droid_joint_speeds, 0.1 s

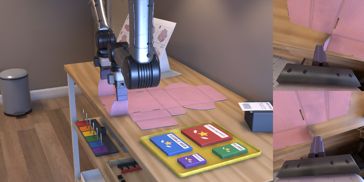R joints 0 3 -83 95 0 -102 87, 81 69 83, -1 -17 -99, -7 -98 17, 0. L joints 28 64 -114 119 8 -63 -89, 101 348 83, 1 17 -98, -7 -98 -18, 0. Torso joints 671. Base. Camera -397 -1339 645, 34 88 -34, 93 -36 -1

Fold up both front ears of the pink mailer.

[-0.01, -0.12, -0.02, -0.14, -0.06, 0.39, 0.00, 1.00, -0.05, -0.07, 0.03, 0.01, -0.04, 0.27, 0.04, 0.99, 0.000, 0.000, 0.000, 0.00]
